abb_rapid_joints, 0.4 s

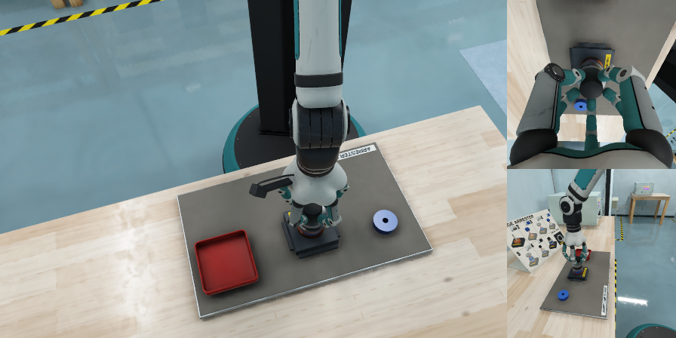R joints -8 43 97 0 40 -143, 616 80 122, 0 0 -100, -88 48 0, 42, tips 0 -29 146, 28 -8 146, 16 23 146, -17 23 147, -27 -9 146. Torso joints 762. Camera 982 79 833, -52 -14 -84, -14 99 -8
MoveAbsJ [-8.1,43.2,97.0,0.0,39.5,-143.4], vmax, fine, tool0;
g_MoveTo 41.6;
Set_thumb [0.0,-29.5,146.3];
Set_index [27.7,-8.1,146.4];
Set_middle [16.3,22.9,146.4];
Set_ring [-17.0,23.1,146.5];
Set_little [-27.4,-9.3,146.3];
Set_torso [762.3];

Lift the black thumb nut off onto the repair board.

MoveAbsJ [-8.1,43.2,96.9,-0.2,39.6,-95.1], vmax, fine, tool0;
g_MoveTo 44.2;
Set_thumb [0.0,-30.2,146.5];
Set_index [28.9,-8.4,146.6];
Set_middle [17.1,25.0,146.5];
Set_ring [-18.1,24.1,146.7];
Set_little [-28.1,-9.6,146.1];
